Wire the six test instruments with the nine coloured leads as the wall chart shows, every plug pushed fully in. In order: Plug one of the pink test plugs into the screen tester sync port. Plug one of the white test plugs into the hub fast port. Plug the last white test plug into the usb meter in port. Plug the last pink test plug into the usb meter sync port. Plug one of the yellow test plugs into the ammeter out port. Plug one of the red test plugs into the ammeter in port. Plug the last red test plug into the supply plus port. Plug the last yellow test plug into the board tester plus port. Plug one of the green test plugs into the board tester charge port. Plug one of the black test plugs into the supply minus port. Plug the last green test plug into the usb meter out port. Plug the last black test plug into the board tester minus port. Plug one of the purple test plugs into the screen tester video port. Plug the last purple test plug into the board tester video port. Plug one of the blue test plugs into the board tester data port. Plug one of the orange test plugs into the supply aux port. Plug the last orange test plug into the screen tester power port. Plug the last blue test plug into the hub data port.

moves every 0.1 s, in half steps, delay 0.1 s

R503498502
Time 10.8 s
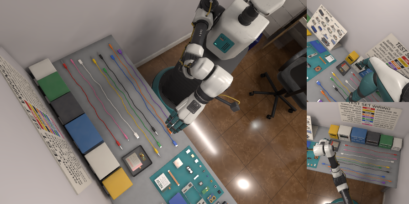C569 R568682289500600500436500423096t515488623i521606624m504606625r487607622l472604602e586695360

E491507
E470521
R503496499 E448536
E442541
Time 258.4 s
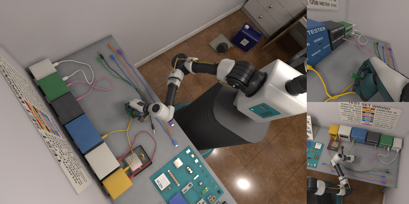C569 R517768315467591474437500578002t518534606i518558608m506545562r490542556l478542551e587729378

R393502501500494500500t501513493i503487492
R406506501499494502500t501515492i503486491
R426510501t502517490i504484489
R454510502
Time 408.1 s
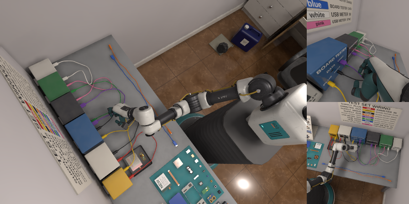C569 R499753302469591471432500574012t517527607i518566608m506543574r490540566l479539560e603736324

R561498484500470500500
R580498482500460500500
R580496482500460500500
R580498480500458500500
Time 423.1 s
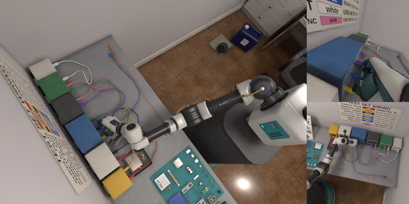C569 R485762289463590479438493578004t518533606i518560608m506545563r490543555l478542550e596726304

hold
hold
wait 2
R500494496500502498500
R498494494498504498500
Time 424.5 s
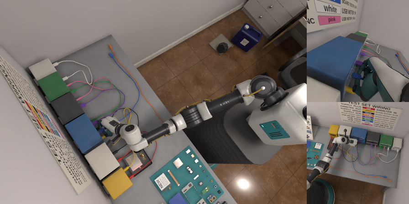C569 R485762288463591480441494580004t517533606i518560608m506545563r490543555l478542550e594723302

R495494486
R493494489
R495494488
R497492486
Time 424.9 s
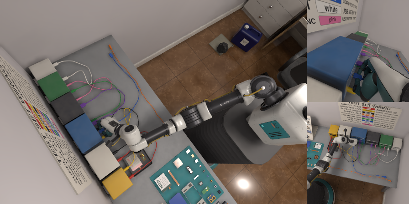C569 R484763288463591480441494580004t517533606i518560609m506545563r490543555l478542550e594722302

hold
R497492490
R497492490
hold
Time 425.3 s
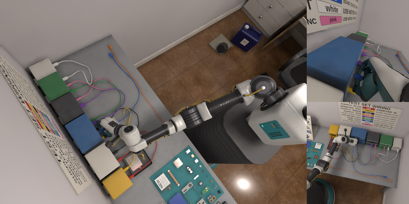C569 R484763287463591480441494580004t517533606i518560609m506545563r490543555l478542550e594721301

hold
R500494494t503513494i503486491
R502496498t501504498i501495497
R502496498t500499500i500501500
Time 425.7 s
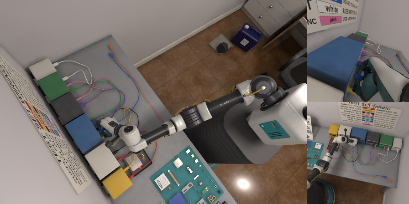C569 R484762287463591480441494580004t517533606i518560609m506545563r490543555l478542550e594721301

Rt499496500i499503500
Rt500495500i500505500
R506496500i500503500
R508496505t500499500i499503500r500500501
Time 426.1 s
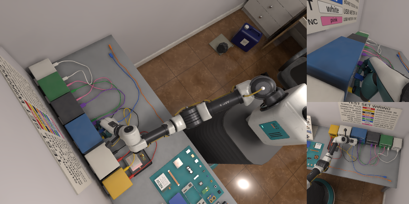C569 R484763287463591479441494580009t517530606i518563609m506545563r490543555l478542550e594722302

R510496507498500500500i499501500m500499505r500499502l500499503
R510502507496500498500i500500499m500500506r500498506
R510506507m500500506r500496505l501498506
Rm500500505r500498506l500499503
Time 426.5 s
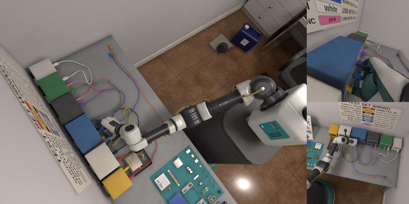C569 R485763288463590478440495580011t517529606i517565608m506545567r490542558l478541553e595724303

Rm500499504r500500504
Rm500499503r500501503l500500502
Rt500504500i500495500m500499503r500500503l501499504
hold
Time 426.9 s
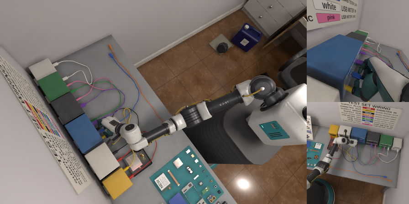C569 R485764288464591478440496580010t517529606i518565607m506544573r490540564l478540556e595724304

Rt500504500i500495500
Rt501500500i501495500
Rt501501499i501497498m500500499r500500499
Rt501509496i502491495m500500497r500500497l500501498
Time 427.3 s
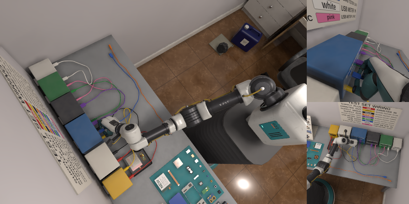C569 R485764288464591478440496580005t517532606i518560608m507543574r490540566l479539560e595724304

Rt502516492i503486491l501500497
Rt502516491i503485491m500500497r500500497l501500497
Rt502518491i503484491m500500497r500500497l501500498
Rm500500497r500500497l500500498
